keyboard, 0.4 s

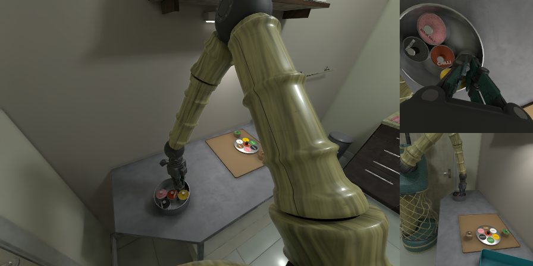R -108 646 467, 0 100 0, 53 0 85, 9. Base. Camera 719, 0 58 81, 100 0 0

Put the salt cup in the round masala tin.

> f9 z13
